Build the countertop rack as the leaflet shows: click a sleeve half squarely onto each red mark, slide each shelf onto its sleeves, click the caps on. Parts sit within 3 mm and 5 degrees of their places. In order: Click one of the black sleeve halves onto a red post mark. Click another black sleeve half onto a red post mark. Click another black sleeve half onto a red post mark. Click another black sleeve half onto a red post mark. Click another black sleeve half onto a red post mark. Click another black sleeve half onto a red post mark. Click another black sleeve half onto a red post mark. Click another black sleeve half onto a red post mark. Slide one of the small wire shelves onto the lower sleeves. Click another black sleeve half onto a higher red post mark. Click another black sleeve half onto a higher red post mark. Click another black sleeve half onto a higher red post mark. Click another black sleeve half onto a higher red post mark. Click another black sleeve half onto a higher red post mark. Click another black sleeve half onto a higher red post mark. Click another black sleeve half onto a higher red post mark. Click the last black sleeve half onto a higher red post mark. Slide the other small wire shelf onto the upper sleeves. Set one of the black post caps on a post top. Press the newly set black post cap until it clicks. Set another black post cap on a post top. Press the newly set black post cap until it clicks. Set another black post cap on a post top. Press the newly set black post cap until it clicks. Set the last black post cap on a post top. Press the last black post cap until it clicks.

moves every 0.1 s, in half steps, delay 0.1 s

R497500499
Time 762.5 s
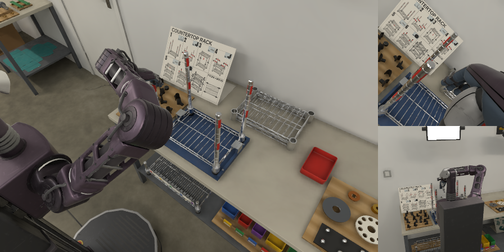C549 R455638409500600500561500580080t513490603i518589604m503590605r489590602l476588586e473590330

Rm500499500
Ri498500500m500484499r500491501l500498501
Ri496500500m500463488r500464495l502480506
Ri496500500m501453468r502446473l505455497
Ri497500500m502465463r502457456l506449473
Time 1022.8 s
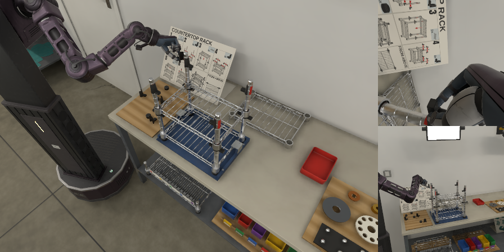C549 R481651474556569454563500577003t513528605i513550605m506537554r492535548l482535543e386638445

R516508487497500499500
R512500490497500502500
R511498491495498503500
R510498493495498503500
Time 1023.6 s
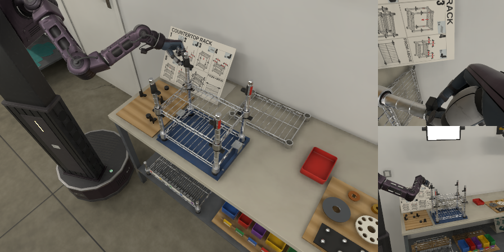C549 R485652470554569452562506578003t515528605i513550605m506537554r492535548l482535543e389635445

R515500486
R514502484
R512502485
hold
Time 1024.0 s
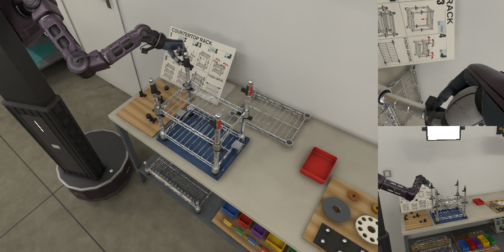C549 R486652470555569452562506578004t516527604i514549605m506537554r492536547l482535543e390634445

hold
R505502492t497509498
R498504497502502496500i501492498r500500501
R492504503506504494500t497508498
R488502508509504492500i501492498
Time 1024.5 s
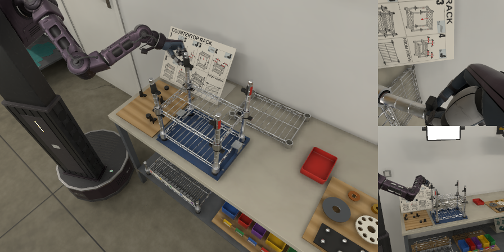C549 R485652470555569452562504578003t516528605i513550606m506537554r492536548l482535543e390635445

R486502511l500500501
R481500515
Rt502506498i501492497m500500501
R489498512
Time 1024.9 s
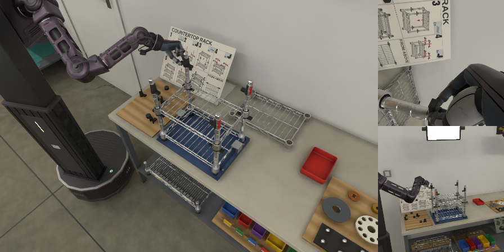C549 R484653471557568454564499577003t511528604i513551606m506537554r492536548l481535544e387638445

Rt504507498
Rt504507498
hold
R484496515t502504499i500496499
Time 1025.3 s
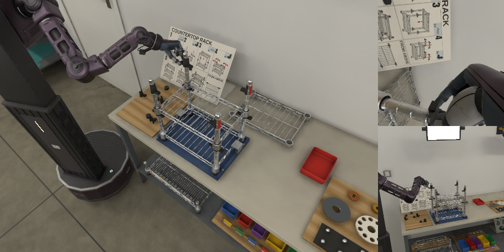C549 R483653472557568454564500577004t512527604i513550605m506537555r492536548l481535544e387638445

R466490529502502499500t499500500i500501500
R452494536502504496500t500498500i500502500
R451506534505508492500t499496500i499504500
R453534523507516488500t500494500i499507500m500499503r500498502l500500501
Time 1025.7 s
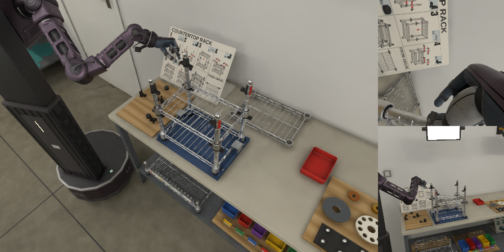C549 R477652476557568454565498576005t512526605i513551605m506537555r492536548l481535544e384641446

R454562513511524484500m500499504r500498503l501498503
R454582503512530482500i500504500m500500504r500498503l500499503
R459590496511534484500m499501503r500500505
R467592486507538486500m499501503r500501503l500500501
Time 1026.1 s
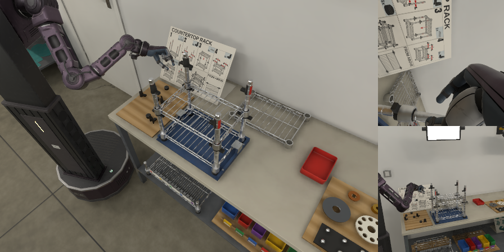C549 R468665478556566449576485563013t512521604i512557605m506537559r492533551l482534547e372655453

R473590480504540488500r500500503l501499503
R476584477503540491500
R478572481501540494500m500500501
R479562485502540499500
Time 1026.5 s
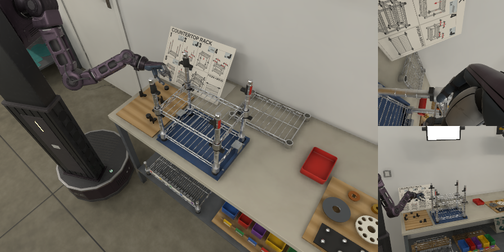C549 R462682473545564438589476540014t512521604i513558605m505537561r492533555l482533550e360668470

R478554488503542501500
R476546492503542501500m500500501
R475540495502542503500
R475534495503540505500
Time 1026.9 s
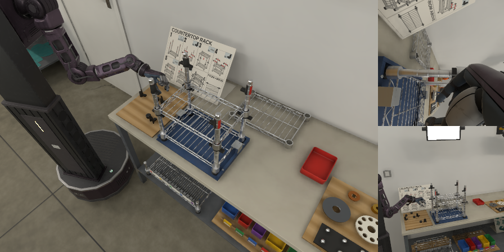C549 R457693470526565429596476513014t512521604i513558605m505537562r492533555l482533550e357674487

R475532495503540505500
R476530492504540507500
R476528489504540509500
R477528486507540510500
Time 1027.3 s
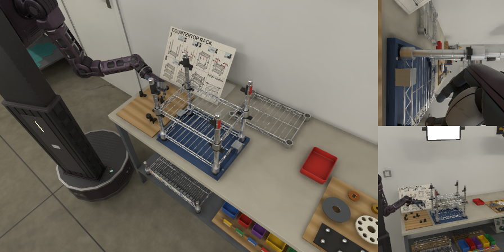C549 R452700469503568427597480485014t512521604i513558605m505537562r492533555l482533550e360674500

R477528484507540510500
R478528481507540510500
R479528475507540510500
R482530471508538512500e549484516
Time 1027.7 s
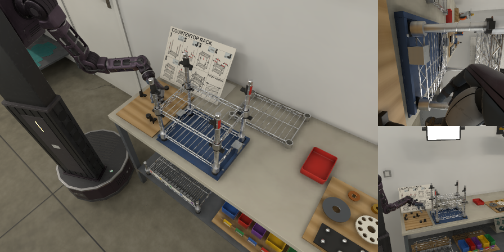C549 R447706465478571433590488458014t512521604i513558605m505537562r492533555l482533550e367672506

R482530469508538512500e556480521
R483528473505534511500e554478520
R485524476504528509500e549478513
R490516485504520507500e536482508
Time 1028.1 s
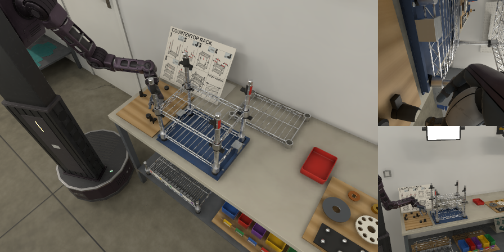C549 R443712460457571444578497437014t512521604i513558605m505537562r492533555l482533550e376669509

Re521490503
R497500499
hold
hold
hold
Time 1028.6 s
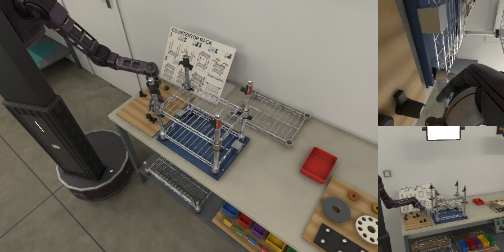C549 R442714458452571448573500432014t512521604i513558605m505537562r492533555l482533550e381666510

hold
R499498498
hold
R499498498
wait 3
R498524501
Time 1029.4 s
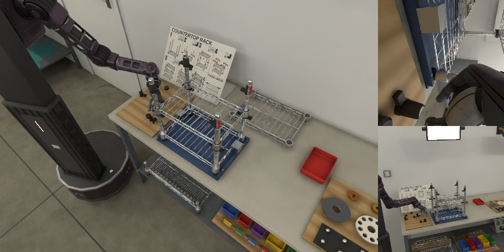C549 R442714458452571448574500432014t512521604i513558605m505537562r492533555l482533550e381666510

R500550500
R500562500
R498554501
R498540501
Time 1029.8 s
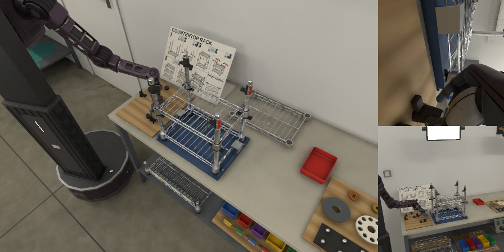C549 R443723458452570448573500432014t512521604i513558605m505537562r492533555l482533550e383666507

R497524502
R498512501
hold
R498498501
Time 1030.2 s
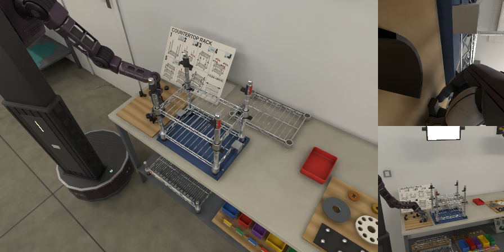C549 R442728458452571448573500432014t512521604i513558605m505537562r492533555l482533550e386665504

hold
hold
Rt500505500i500494500
hold
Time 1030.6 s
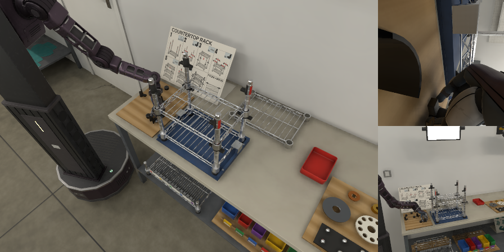C549 R442728458452571448574500432013t512521604i513558605m505537562r492533555l482533550e386665504

Rt500505500i500494500
Rt500504500i500494500
Rt501504500i501494500
Rt500501500i500496500
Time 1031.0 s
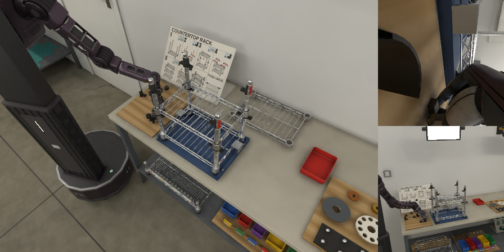C549 R442728458452571448574500432005t512526605i513551606m505537562r492533555l482533550e386665504

Rt501505499i501494498m500500499
Rt501509497i502491496m500500497r500500498l500500498
hold
Rt501511497i502490497m500500497r500500497l501500498
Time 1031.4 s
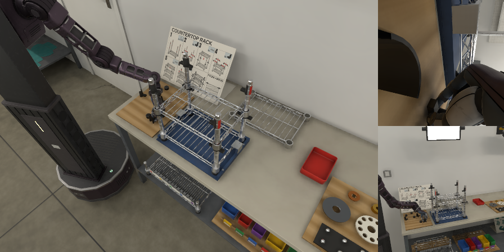C549 R442728458452571448574500432003t513527604i514549605m505537560r492533554l482533549e386665504

Rm500500497l501500498
Ri501490497r500500498
Rt501510497m500500497r500500498l500500498
R500496500
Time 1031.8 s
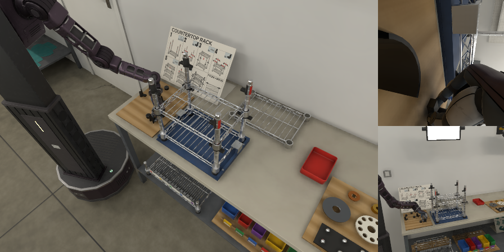C549 R442728458452571448574500432003t513527605i514549606m505537557r492533552l483533547e386665504

R500472500m500500498r500500498l500500498
R498446501m500500498l500501498
R494430499
R493428493498500497500m500500498r499501499e482504535
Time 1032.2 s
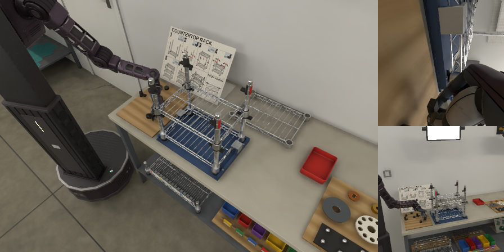C549 R442719458452571448574500432003t513527605i513549606m505537554r492533549l482534544e382666508

R489438479493500493500e480504532
R479452464490500488500e470510517
R469456444486498478500
R459456426484496472500
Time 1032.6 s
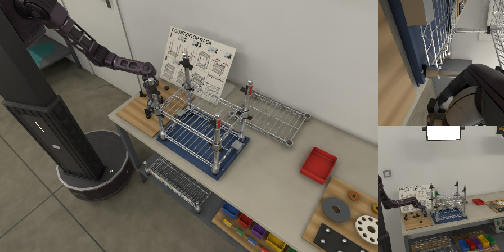C549 R439709451459572444573490433003t513527605i513549606m505537553r491534549l482534544e376669512

R457456418485494467500r500501499l500501499
R458458420488494467500
R465462435490494470500
R473470451493496478500
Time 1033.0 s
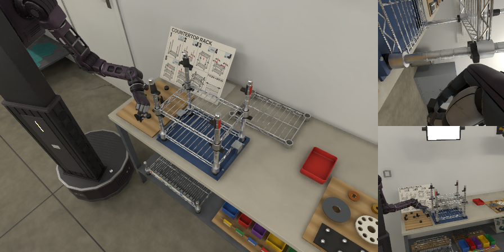C549 R433701436475574437572470437003t513527605i513549606m505537553r492535548l482535543e366672507

R483484473497498488500
hold
R498498501499500498500
hold
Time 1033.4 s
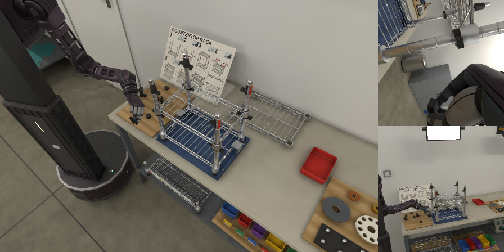C549 R430699431482575436570464439003t513527605i513549606m505537553r492535548l482535543e360674503

hold
B497500500
B488499500
B476497500
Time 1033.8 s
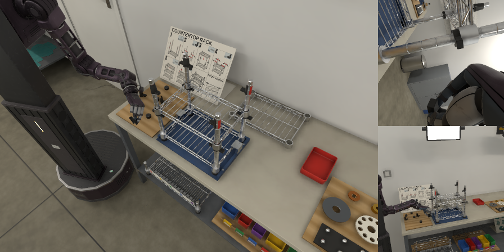C549 R430698430482574435570463439003t513527605i513549606m505537553r492535548l482535543e360674502

R498500494500500500500 B463495500
B452495500
B446494500
B442494500
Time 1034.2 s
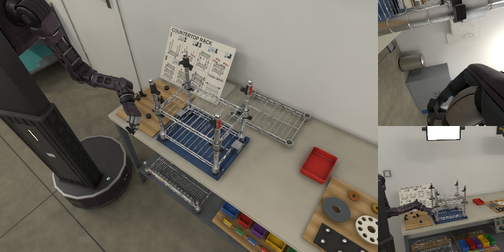C549 R428699414482574435570463439003t513527605i513549606m505537553r492535548l482535543e358674489

B441493500
B442494500
B448494500
B456495500
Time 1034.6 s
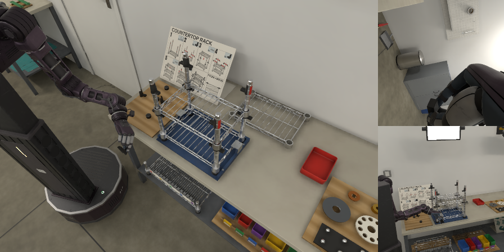C549 R425699389482574435570463439003t513527605i513549606m505537553r492535548l482535543e355674464

B467496500
B478498500
hold
hold
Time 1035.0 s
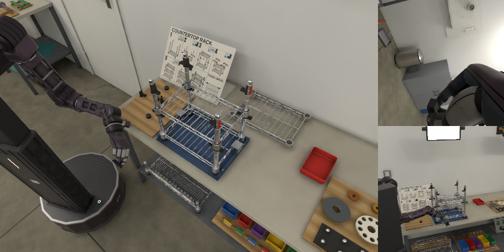C549 R423699376482574435570463439003t513527605i513549606m505537553r492535548l482535543e353674450

hold
hold
hold
hold
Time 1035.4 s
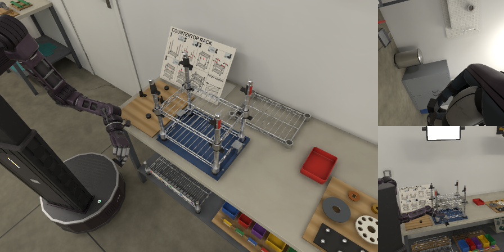C549 R423698377482574435570463439003t513527605i513549606m505537553r492535548l482535543e353674449

hold
hold
hold
R513504501498490497500t502510497i501491497r500501499
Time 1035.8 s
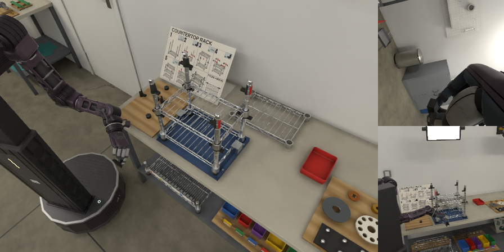C549 R423698377482574435570463439003t513527605i513549606m505537553r492535548l482535543e353674449

R526510500496480493500
R540514500495472492500
R549514502493466490500
R554510503491464489500
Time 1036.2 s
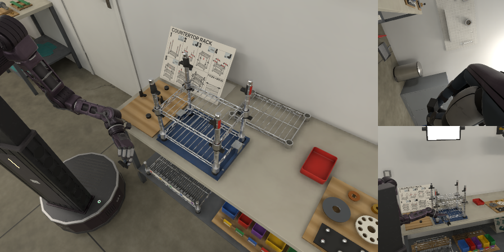C549 R429701377495573431576459450003t513527605i513549606m505537553r492536547l482535543e351674446

R554504506489462490500
R553496508487464492500
R552488514488464493500
R552476518487464494500
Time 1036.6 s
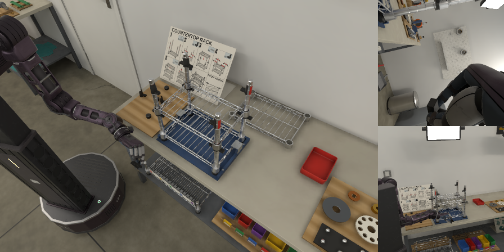C549 R443701378519566427584450477003t513527605i513549606m505537553r492536547l482535543e351674437

R550464522486462497500
R543450527484462501500
R537436531484464501500
R524424537484466505500
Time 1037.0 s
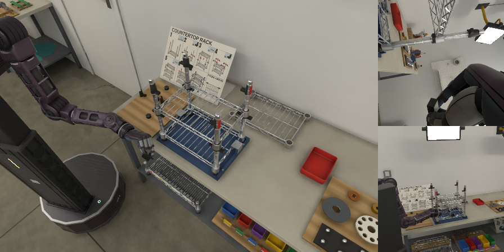C549 R452693382536559428586449501003t513527605i513549606m505537553r492536547l482535543e350673429

R511416543485464507500
R488412548489464512500
R468412549493464514500
R448416553495466518500
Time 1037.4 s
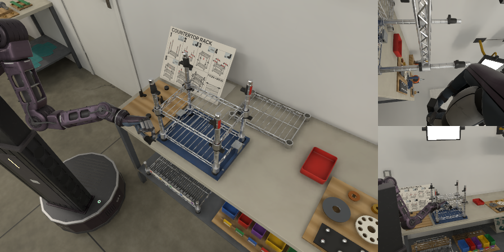C549 R453676391550555433585455526003t513527605i513549606m505537553r492536547l482535543e345667411

R435424554498466518500e458422394
R429434560499466520500e461418406
R431440566499466520500e473418418
R447446573497468521500
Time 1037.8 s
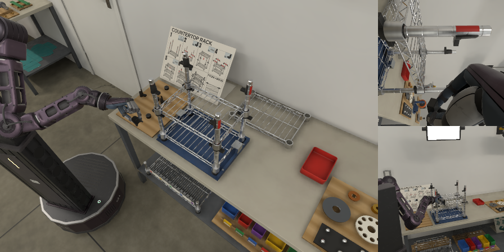C549 R441662402557561444582467547003t513527605i513549606m505537553r492536547l482535543e337653390

R468448580494468520500e534442454
R497448588491470523500e575462475
R519448592486472523500e607486500
R536448593485474521500e633486514
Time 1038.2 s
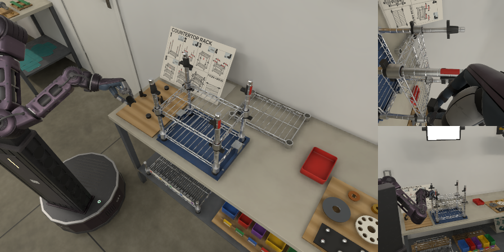C549 R436652418558567454574481565003t513527605i513549606m505537553r492536547l482535543e342642380

R542450587484476520500e638470518
R540458572488482518500
R531466556492486513500
R518480531495492508500t500510497
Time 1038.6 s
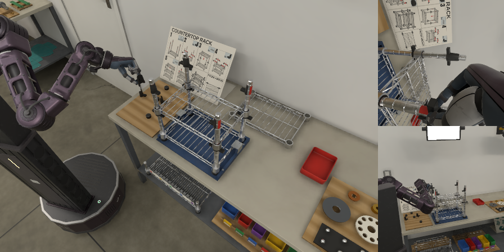C549 R444644434556570455564498577003t513527605i513549606m505537553r492536547l482535543e369636383

R504490514
R498498504500500500500
hold
hold
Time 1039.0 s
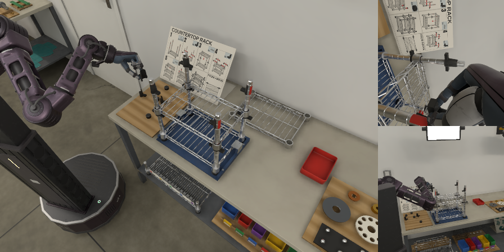C549 R446642437555571456562500578003t512527605i513549606m505537553r492536547l482535543e375633385

R506526498499500498500
R515552493498498497500
R522556486497498495500
R524542482
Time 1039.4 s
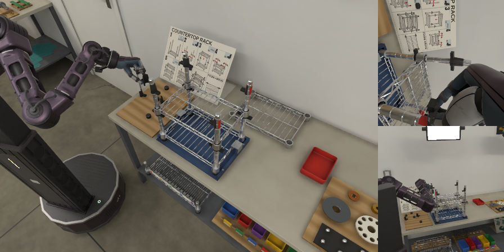C549 R449650435557569455562500579003t512527605i513549606m505537553r492536547l482535543e371637385

R521524484
R516510487498500501500e500508504
R512500492497500502500e504508507
R508498495495498503500e505508508
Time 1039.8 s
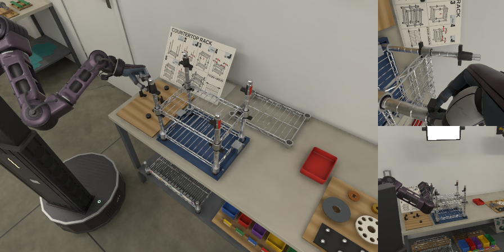C549 R452653432557569455562501579003t512528604i513549606m505537553r492536547l482535543e370638385

R508498495495498503500
R509498492495500503500
R511498491495500503500
R511500488
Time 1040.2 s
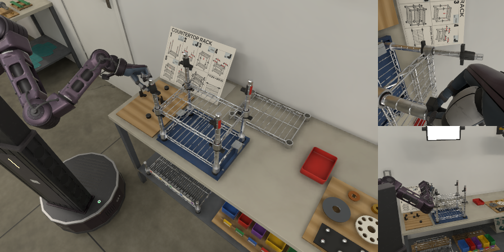C549 R453653431556569453561504579003t514528604i513549606m505537553r492536547l482535543e372638386

R515500486
R515500483
R515502483t497509497
R514502484497502499500t498509498i501489497
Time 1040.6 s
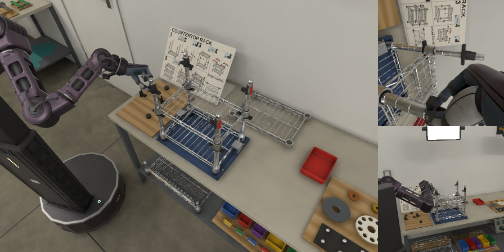C549 R454652431555569453560506580003t516528604i514550606m505537553r492536547l482535543e373637386

hold
hold
hold
R508504487501502497500
R503504493504504495500i501491497m500500501r500500501
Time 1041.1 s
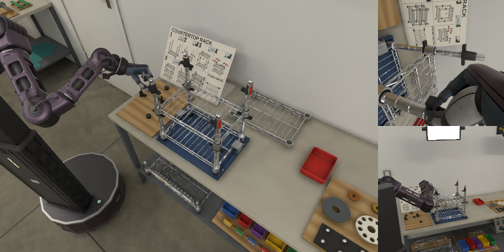C549 R454652431555569453560507580003t516527605i514549606m505537553r492536547l482535543e373637386

R497504499507504493500t497508498l500500501
R492504505507504493500
R487502509506502494500
R483502514
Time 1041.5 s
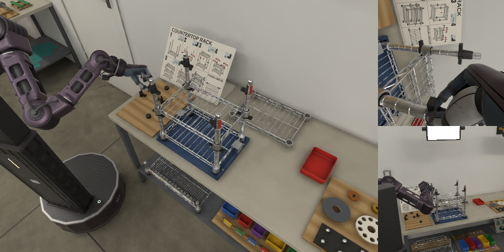C549 R453653431557569455562500579003t514528605i513550606m505537554r492536548l482535544e371639387

R484500513t501507498m500500501
Rt503507498
Rt505507498
Rr500500501
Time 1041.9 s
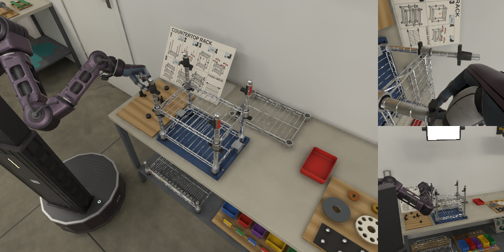C549 R452653432558568455562499578003t512528605i513550606m505537555r492536548l482535544e370641387

hold
R484496515t502504499i501495499
R466492532501500502500t499500500i500499500r500500499
R457496547500498504500t499498500i500502500r500500499
R461508554504494509500t499496500i499504500
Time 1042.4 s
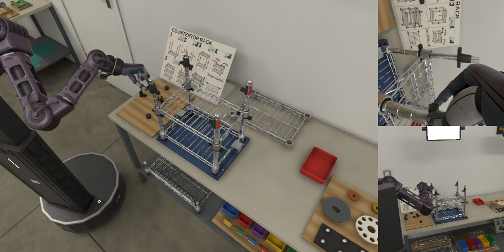C549 R449653435557569455562499579004t513527605i513551607m505537555r492536549l482535544e370642388

R473532558507488515500t500493500i499510499m500499503r500500502l500499502
R480556568509484521500i499507499m500499504l500499503
R486574578511482524500i500504499m500501504r500499505l500500503
R494582580510480527500m500501503l501499503
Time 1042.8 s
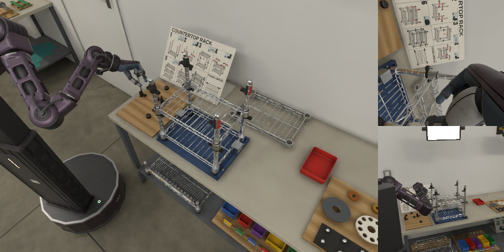C549 R443658446554575462556502583012t512522605i512557606m505536557r492535550l481534546e372644391

R507586577511478528500m500500502r500499504
R520586571510476530500m500500502l501499502
R528588565511476528500i500499500
R532590565512476530500m500500502r500500501l500500501
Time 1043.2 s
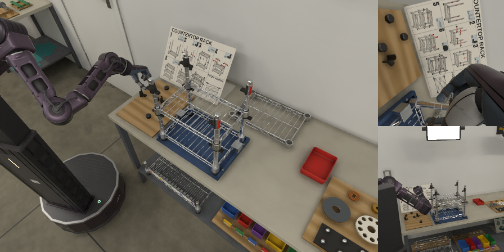C549 R445678463541588476541506591014t512521605i513558605m505537561r492534555l482533549e381646400

R532590565514476529500l500500501
R531590566514476529500
R526590566514478525500
R520588568512480523500
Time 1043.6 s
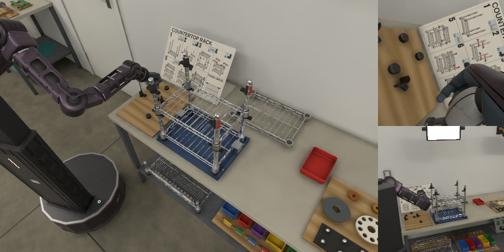C549 R450695475527596487526505596014t512521605i513558605m505537562r492534555l482533550e389646409

R514580565512484518500
R510564556510488515500
R503542538505492508500
R500520519
